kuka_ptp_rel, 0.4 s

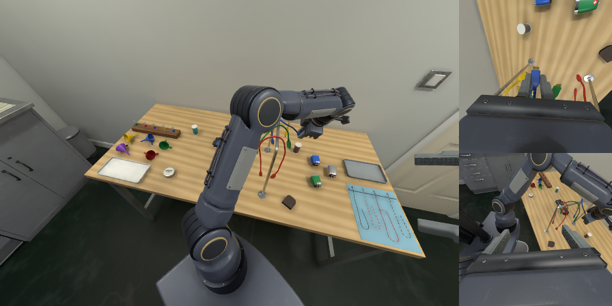R joints -24 3 -4 84 35 93 91, 329 -45 522, -18 79 -59, 94 32 14, 110. L joints -10 39 0 67 -44 74 148, 610 257 270, 19 35 -92, -76 -54 -37, 19. Torso joints 549. Camera 25 59 740, 43 50 -75, 76 -65 0

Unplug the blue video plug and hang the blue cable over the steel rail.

L: PTP_REL {A1 0.63, A2 3.18, A3 -0.79, A4 0.50, A5 1.05, A6 0.45, A7 0.40}
L: GRIP(0.0)
